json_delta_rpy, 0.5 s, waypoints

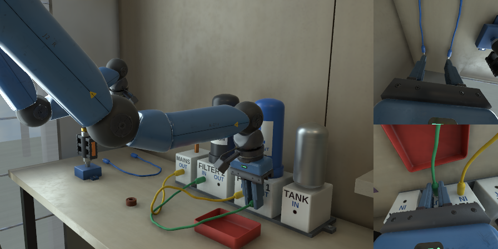R 666 -223 58, 19 4 -98, -17 98 0, 16. L 565 395 159, 16 26 -95, -99 0 -17, 47. Base. Camera 84 -827 410, 52 83 -19, 85 -53 1

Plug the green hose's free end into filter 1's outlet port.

{"right": {"position": {"x": 16.5, "y": 3.8, "z": 0.0}, "rotation": {"roll": 0.0, "pitch": -0.5, "yaw": 0.0}, "grip": 0.00}, "left": {"position": {"x": 1.5, "y": -0.7, "z": -0.4}, "rotation": {"roll": 0.0, "pitch": 0.1, "yaw": 0.0}}}
